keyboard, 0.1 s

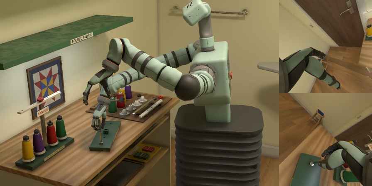R -208 837 1820, 2 100 6, -60 6 -80, 15, tips 12 26 105, 17 53 105, 3 53 105. L -171 554 1463, 0 100 0, 84 0 54, 81, tips 13 10 103, 18 -89 104, 3 -90 105. Base. Camera 948, -1 34 94, 100 3 0

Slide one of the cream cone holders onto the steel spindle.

R> r19 s1
